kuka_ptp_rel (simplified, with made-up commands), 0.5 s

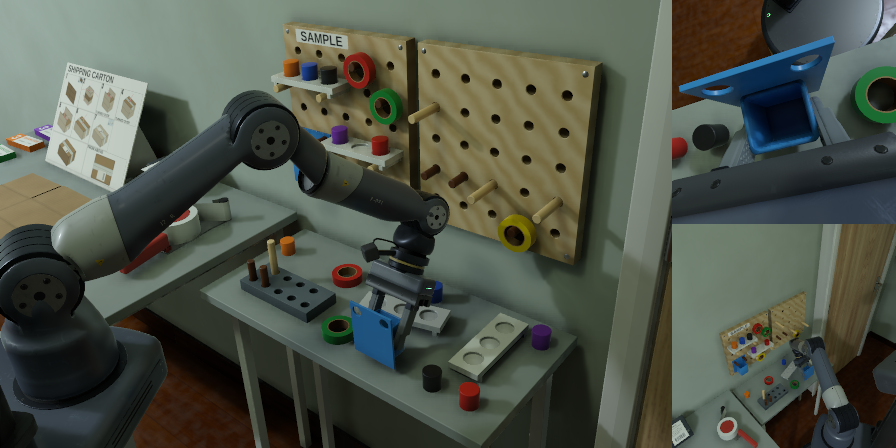R joints 56 73 50 -13 87 -19, 299 -436 52, -46 28 -84, 54 84 -1, 56. Torso joints 501. Camera -618 -588 793, 85 20 -48, 19 -98 -8

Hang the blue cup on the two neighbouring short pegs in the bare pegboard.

PTP_REL {A1 2.20, A2 -4.12, A3 3.36, A4 8.89, A5 -0.71, A6 15.39}
GRIP(45.7)
